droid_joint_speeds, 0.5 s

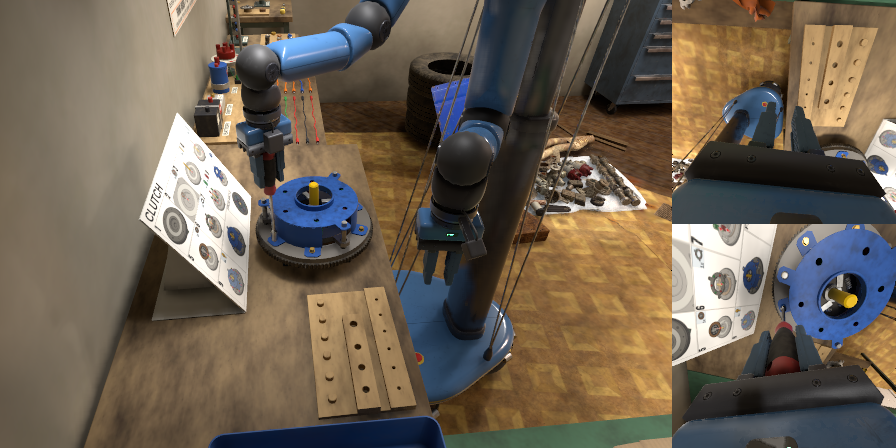R joints -45 45 51 0 -96 -75, 507 209 243, -1 0 -100, -87 -49 1, 33. L joints 61 -9 122 0 -112 -159, 223 472 202, 1 2 -100, 99 -14 1, 24. Torso joints 836. Base. Camera 458 990 742, -9 -78 -63, -99 10 1

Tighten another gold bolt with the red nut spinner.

[0.00, -0.01, 0.01, -0.01, 0.01, 2.23, 0.75, 0.00, 0.00, 0.00, 0.00, 0.00, 0.00, 0.74, 0.000, 0.000, 0.000, 0.000]
